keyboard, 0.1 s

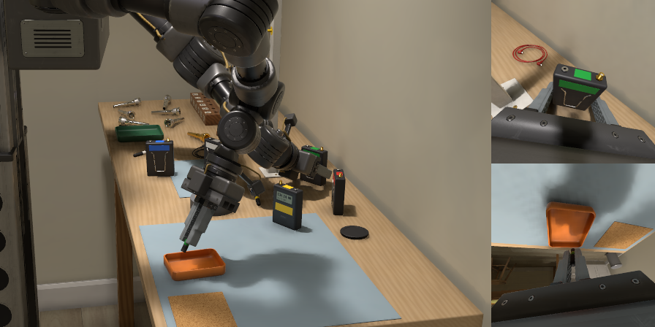R -86 613 1343, -41 85 -35, 65 0 -76, 8. L 177 652 1826, 57 48 67, 76 0 -65, 65. Base. Camera 1463, 1 33 94, 100 -2 0

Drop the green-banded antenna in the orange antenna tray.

R> f2 x8 L> x10
